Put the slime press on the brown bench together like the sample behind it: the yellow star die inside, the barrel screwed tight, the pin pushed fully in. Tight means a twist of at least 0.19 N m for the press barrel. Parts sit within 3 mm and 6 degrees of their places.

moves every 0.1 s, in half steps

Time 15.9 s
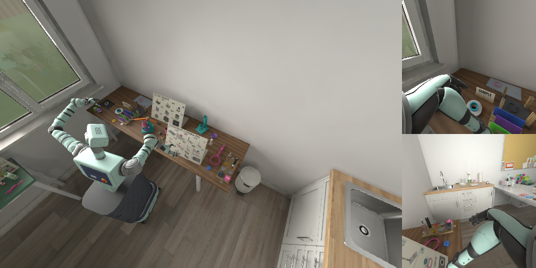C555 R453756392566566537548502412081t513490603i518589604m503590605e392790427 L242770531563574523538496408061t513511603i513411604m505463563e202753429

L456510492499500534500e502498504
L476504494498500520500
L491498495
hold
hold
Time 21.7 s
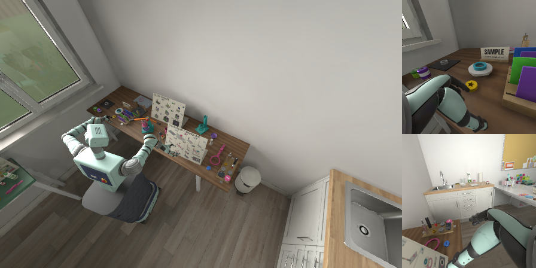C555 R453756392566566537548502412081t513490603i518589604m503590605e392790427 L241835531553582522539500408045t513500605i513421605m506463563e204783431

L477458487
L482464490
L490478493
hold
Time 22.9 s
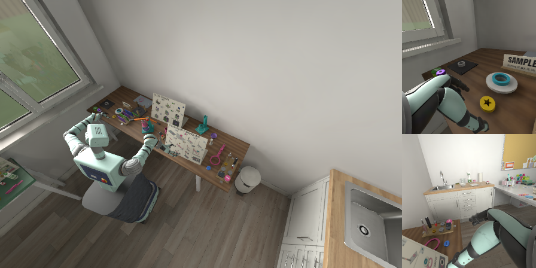C555 R453756392566566537548502412081t513490603i518589604m503590605e392790428 L233829542544582536564499423047t513501605i513421605m506463563e207782436

L498492517504484501500
hold
L501494499
hold
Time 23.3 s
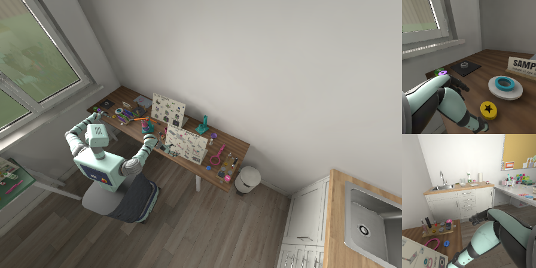C555 R453756392566566537548502412081t513490603i518589604m503590605e392790428 L233829543542582539567500426047t513501605i513421605m506463563e209784437

L503498500t500498500i500502500
L509514505500498500500t500496500i500505500
L516528512t500496500
L519530515t500496500i500504500
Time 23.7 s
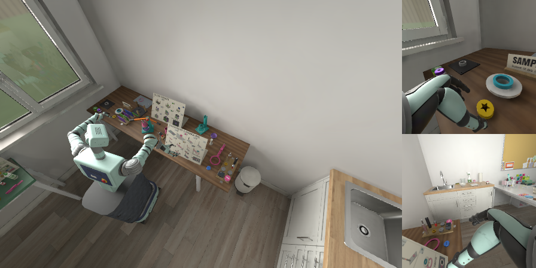C555 R453756392566566537548502412081t513490603i518589604m503590605e392790428 L236833546542582539568500427041t513498605i513425605m506463563e211786439

L518528513t500496500
L518524510i500504500m500500499
L515520508t500488500i500513500m500500497
L510518507t499500500i500501500m499500500
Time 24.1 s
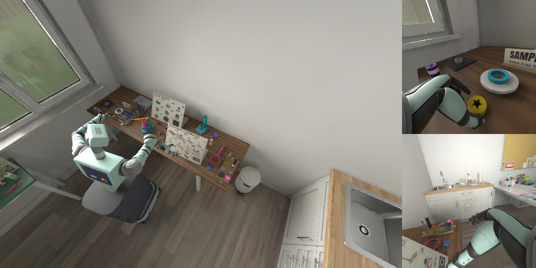C555 R453756392566566537548502412081t513490603i518589604m503590605e392790428 L239840549542582539568500427030t513491605i513433606m506463561e216791442

L510512507t500501500i500497500
L506504503
hold
hold
hold
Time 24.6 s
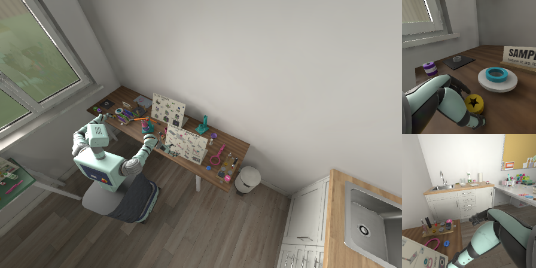C555 R453756392566566537548502412081t513490603i518589604m503590605e392790428 L240841550542582539568500427036t513494605i513428606m505463563e218793443

Lt500496500i500504500
hold
Li500504500
Lt500496500i500504500
Li500505500
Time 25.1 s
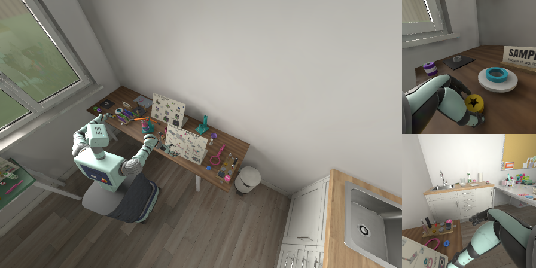C555 R453756392566566537548502412081t513490603i518589604m503590605e392790428 L240841550542582539568500427030t513490605i513432606m505463563e218793443

Lt500496500i500505500
Lt500496500i500505500
Lt499496500i499505500
Lt499500500i500502500
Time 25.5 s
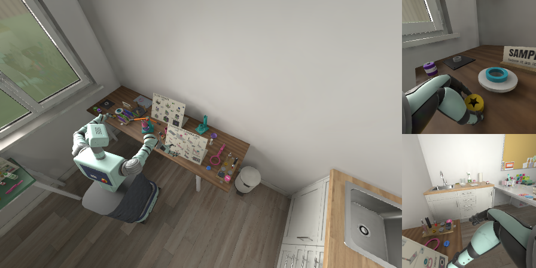C555 R453756392566566537548502412081t513490603i518589604m503590605e392790428 L240841550542582539568500427024t513487605i513437606m505463563e218793443

Lt500495499i500506499m501500499
Lt500491498i501509498m501500497
Lt501489498i501511498
Lm500500497
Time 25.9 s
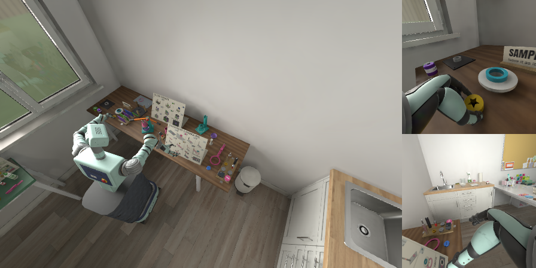C555 R453756392566566537548502412081t513490603i518589604m503590605e392790428 L239841550542582539568500427023t513486604i513438605m506463560e218793443

Lt501488498i501511498m500500497
hold
Lm500500497
hold
L503486497
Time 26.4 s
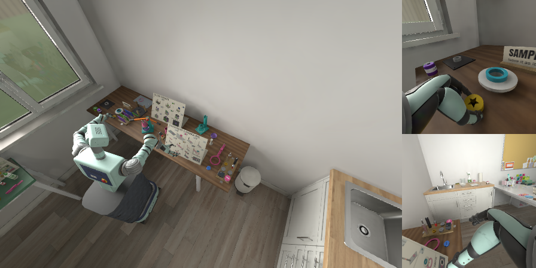C555 R453756392566566537548502412081t513490603i518589604m503590605e392790428 L240841549542582539568500427022t513486604i513438605m506463556e218793443

L503470497i501512498m500500498
L500456497
L500448497
L503458497m500499498
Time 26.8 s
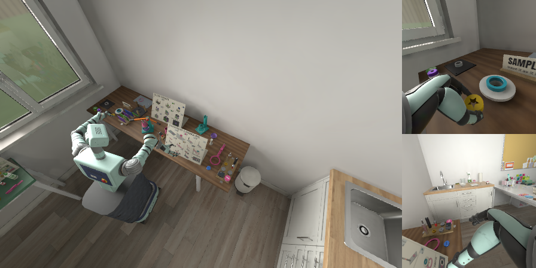C555 R453756392566566537548502412081t513490603i518589604m503590605e392790428 L239832549542582539568500427022t513486604i512438605m506463554e216788443

L503478497
hold
hold
R526486510 L495466488500502500500
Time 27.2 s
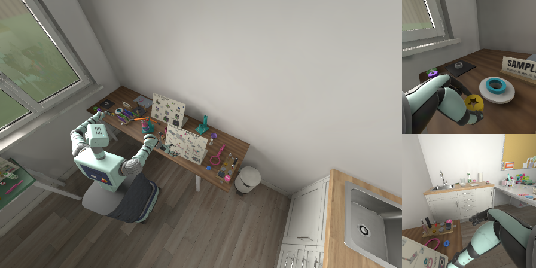C555 R454756392566566537548501412081t513490603i518589604m503590605e392790428 L239831549542582539568500427023t513486604i512438605m506462553e216787443

R551472524 L490434478500504500500
R567466533 L494412468500506500500
R577466540 L499400462500508500500e469448477
R572478530 L509394460500508500500
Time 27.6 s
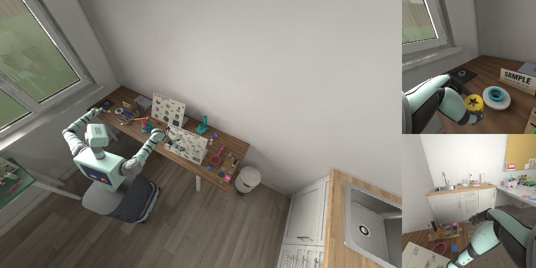C555 R468749401565566537548502412081t513490603i518589604m503590605e397783428 L238811543544582538564501424023t513486604i512438605m506462553e208776438

R556492518501500499500 L521396459499506499500t499489498
R532498507 L532400459499506499500
R511500499 L539400460500506500500
L548404459500506500500
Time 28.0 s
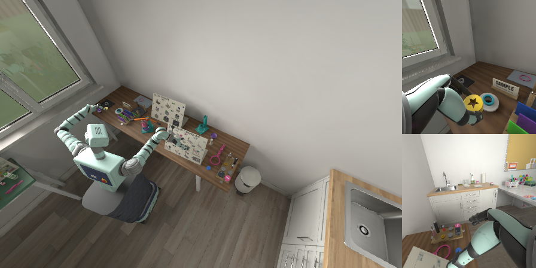C555 R474749402566566537548502412081t513490603i518589604m503590605e401782428 L246790534545582536562501421023t512486604i512438605m506462553e204763434

L552406458499506499500
R501498499 L555408458
L557414457500504500500
L545428462
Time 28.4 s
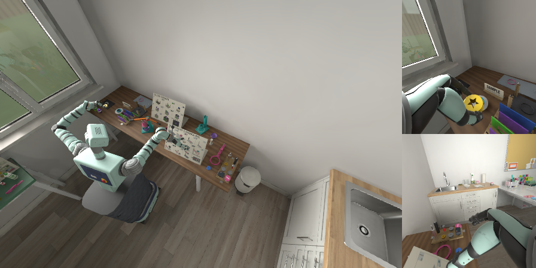C555 R474749403566565537548502412081t513490603i518589604m503590605e400782428 L258771525546582535559501419023t512486604i512439605m506462553e205755434

L530444467
L515468481499502499500
L504488493
hold
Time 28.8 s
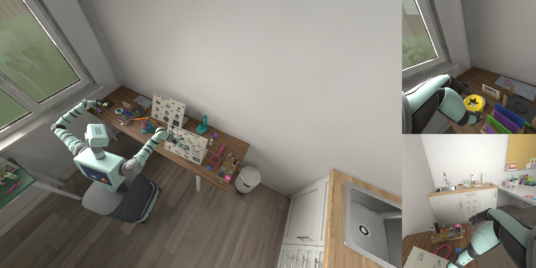C555 R474749403566565537548502412081t513490603i518589604m503590605e400782428 L260766522547582534559500419023t512486604i512439605m506462553e206752434

hold
Lt502488499
hold
R501496496
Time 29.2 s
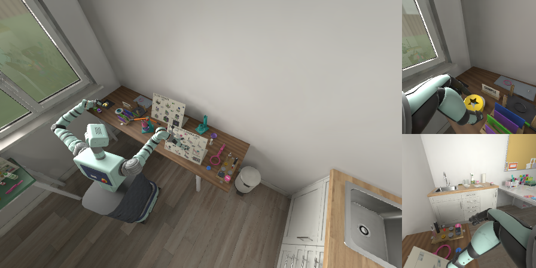C555 R474749402566565537548502412081t513490603i518589604m503590605e400782428 L260766522547582534559500419023t513486605i512439605m506462553e206752434

R501494493 L501498496
hold
hold
hold
B502497497
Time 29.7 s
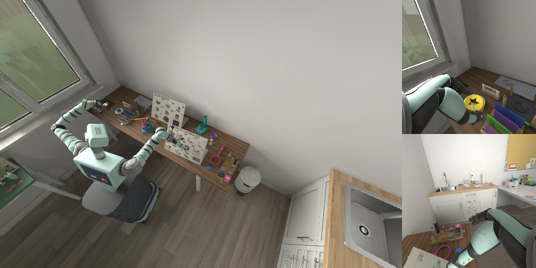C555 R474748402566565537548502412081t513490603i518589604m503590605e401782428 L261766522547582534559500419023t513486605i512439605m506462553e206752434

B505491492
B509484486
Lt500488498 B513477480
B517469474
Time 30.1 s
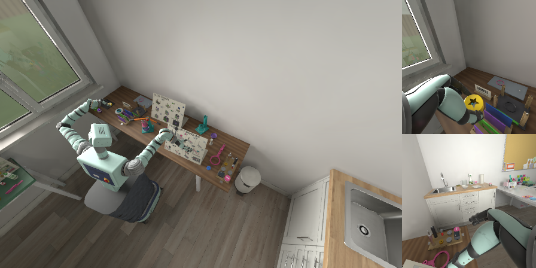C555 R483748397567565534544502410081t513490603i518589604m503590605e412782425 L275767526548582532555500417023t513486605i512439605m506462553e217753441

B520463468
B522457463
B525452458
B528448454
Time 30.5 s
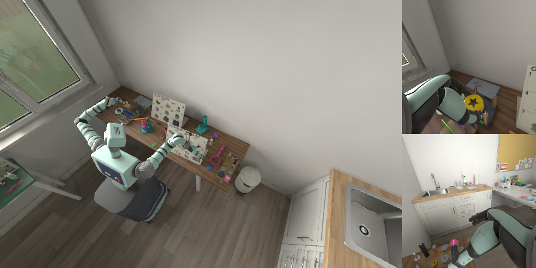C555 R509748381571565527534502406081t513490603i518589604m503590605e441782418 L316766533552582526545500411023t513486605i512439605m506462553e249752454

L501496496 B529444451
B530442450
B531440448
B531439447
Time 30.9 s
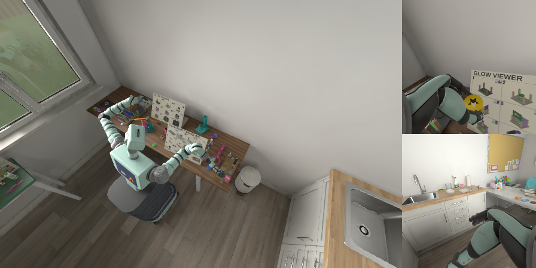C555 R541749355574566515519502402081t513490603i518589604m503590605e479782401 L374767535555582518531500405023t513486605i512439605m506462553e295752467

B531439447
B531440448
B530442450
B528446453
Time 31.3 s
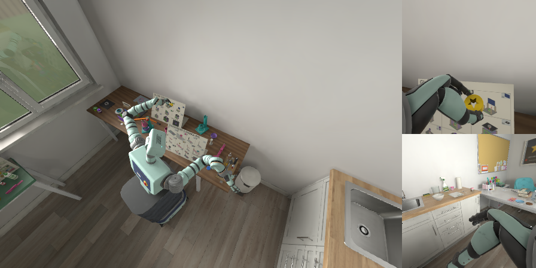C555 R569749323575566503503502400081t513490603i518589604m503590605e515782379 L433766527557582509515500401023t513486605i512439605m506462553e343752473

B527449456
B525454461
B521460465
B518466470
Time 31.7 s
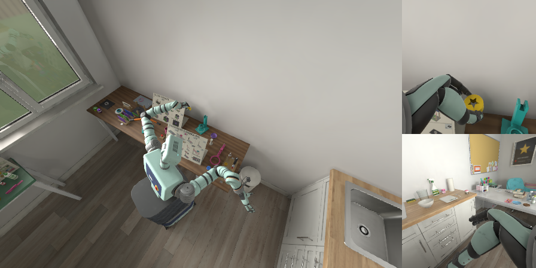C555 R587749294575566494490502400081t513490603i518589604m503590605e540781357 L478766514557582502503500400023t513486605i512439605m506462553e382752472

B515472476
B512479482
B507487488
R494494503 B503494494
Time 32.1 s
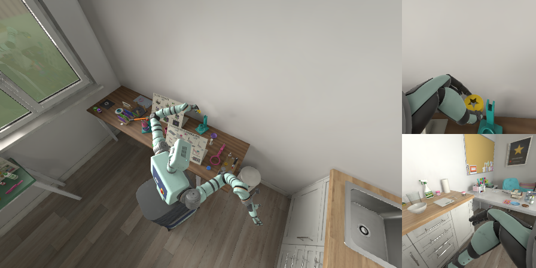C555 R594749280575566490484502401081t513490603i518589604m503590605e551782346 L498766506557582498497500400023t513486605i512439605m506462553e400752470

hold
hold
Lt499488498
hold
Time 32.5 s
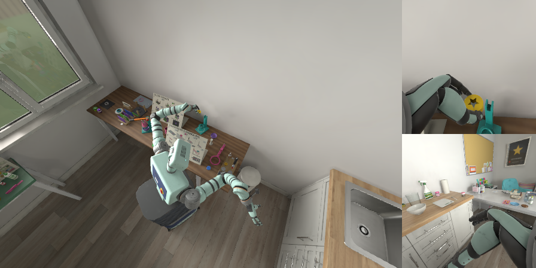C555 R593748280575565489484502401081t513490603i518589604m503590605e551782345 L498766506558582498497500400023t512486605i512439605m506462553e401752470

hold
hold
hold
L507488501489490501500
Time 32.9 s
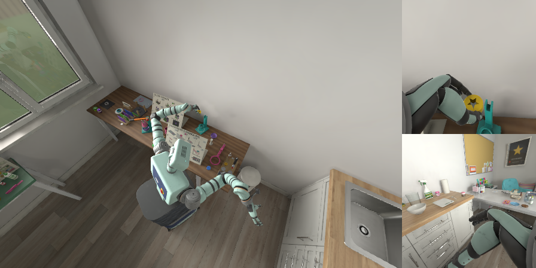C555 R594749280575566489484502401081t513490603i518589604m503590605e551782345 L498766506558582498497500400023t511486605i512438605m506462553e401752470

L516480503476480503500
L523480502473476503500
L523482502473476503500
L521488498475476504500
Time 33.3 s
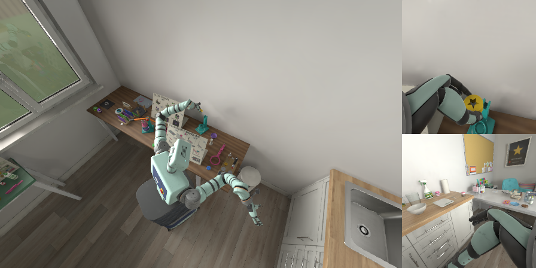C555 R594749280575566489484502401081t513490603i518589604m503590605e551782346 L503763507557582491514480403023t511486605i512438606m506462553e413753473

L519496493476474505500
L517510491479472508500t502489498
L511524488482472511500
L506530487486470512500e534488498
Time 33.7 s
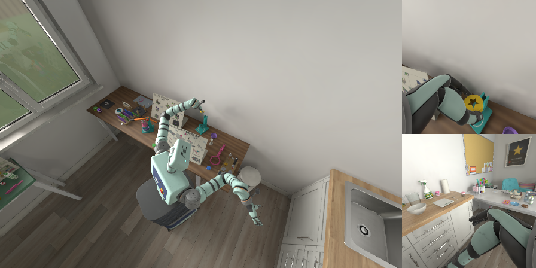C555 R594748280575565489484502401081t513490603i518589604m503590605e551782345 L506766506554583489535466413023t512486605i512438605m506462553e424752474

L502534486491468513500e530484497
L498538485494468513500e527488497
L496542486495468514500e527494497
L496546486499468516500e528488496
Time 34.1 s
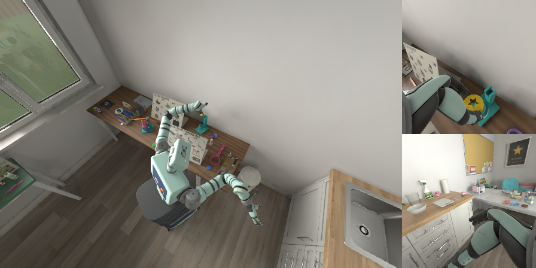C555 R594748280575565489484502401081t513490603i518589604m503590605e551782345 L506775503547588496558466426023t512486605i512438605m506462553e429748473

L496548486505468515500e531488496
L494548486509470514500e531490496
L494550486512470514500e534496495
L492552488516470512500e538494494
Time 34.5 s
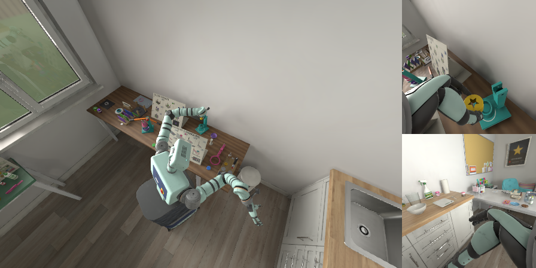C555 R594748280575565489484502401081t513490603i518589604m503590605e551782345 L505787501536592513578477441023t512486605i512439605m506462553e434746472

L494556489519472512500e541500494
L495554490522474512500e545504492
L497558494525474509500e549506490
L499558501526476504500e550508489
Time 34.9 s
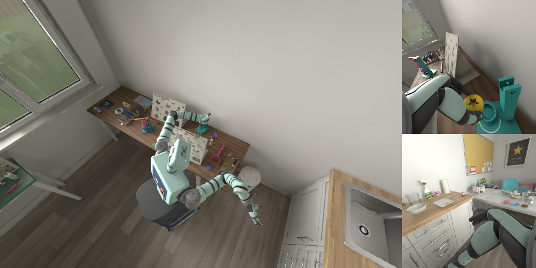C555 R594748280575565489484502401081t513490603i518589604m503590605e551782345 L504801501524591535590493457023t512486605i512439605m506462553e442746470

L500560508526478504500e557518487
L504550517526482504500e556524486
L507540522521484503500e552526485
L505520512511492499500
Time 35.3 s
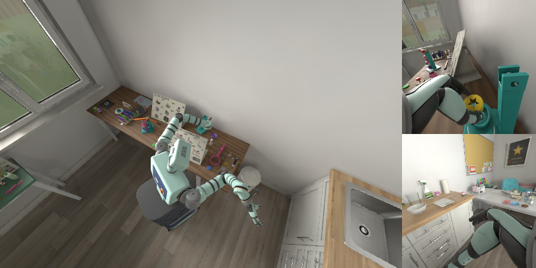C555 R594748280575566489484502401081t513490603i518589604m503590605e551782345 L505813505515583554595502470023t512486605i512439605m506462553e453750468

L500502503504498498500
hold
L497496497
L497500497
